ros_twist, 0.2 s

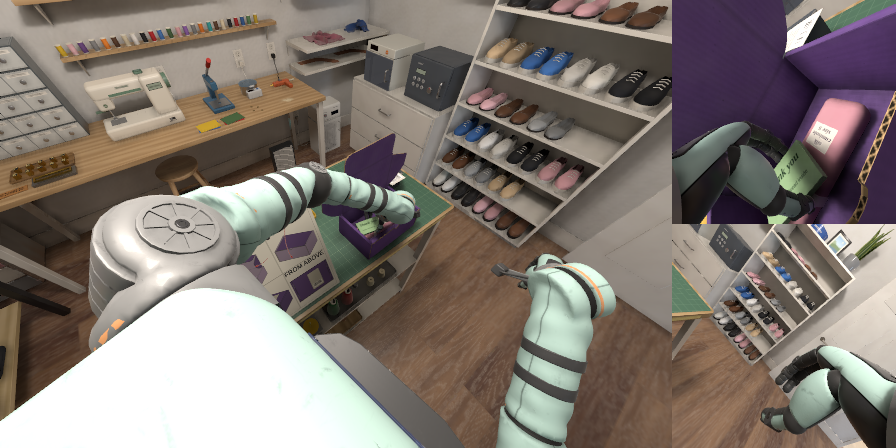R 502 -113 228, 20 -2 -98, 97 -11 20, 30, tips 12 18 104, 18 60 105, 3 60 105. L 532 298 52, -11 5 -99, -45 -89 0, 52, tips 13 -6 104, 18 -70 105, 4 -70 105. Base. Head 41 52. Camera 51 51 713, 46 41 -79, 66 -75 0

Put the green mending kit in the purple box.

right_twist: {linear: {x: 0.000, y: 0.000, z: 0.000}, angular: {x: 0.00, y: 0.00, z: 0.00}}
right_gripper: {position: 0.030}
right_thumb: {thumb_x: 0.000, thumb_y: 0.000, thumb_z: 0.000}
right_index: {index_x: 0.000, index_y: 0.000, index_z: 0.000}
right_middle: {middle_x: 0.000, middle_y: 0.000, middle_z: 0.000}
left_twist: {linear: {x: -0.002, y: -0.003, z: 0.025}, angular: {x: 0.00, y: 0.00, z: 0.00}}
left_gripper: {position: 0.054}
left_thumb: {thumb_x: -0.001, thumb_y: 0.007, thumb_z: 0.000}
left_index: {index_x: -0.001, index_y: -0.006, index_z: 0.000}
left_middle: {middle_x: 0.000, middle_y: -0.005, middle_z: 0.000}
cmd_vel: {linear: {x: 0.000, y: 0.000}, angular: {z: 0.00}}
head: {pan: 0.00, tilt: 0.00}
